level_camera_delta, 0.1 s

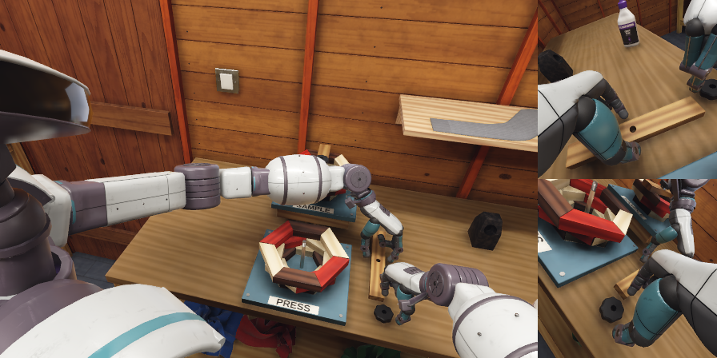R 328 785 528, 0 100 0, -19 0 98, 39, tips 22 17 153, 21 99 154, 8 54 93. L 344 806 711, -7 97 -25, -96 0 27, 30, tips 22 -23 153, 22 -93 155, 9 -54 92. Base. Camera 839, 1 60 80, 100 -1 0

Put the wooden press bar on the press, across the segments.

R500500500500500500499t500500500i501501500m501500500 L499513495500500500499t500499500i500499500m500500500 B500500500
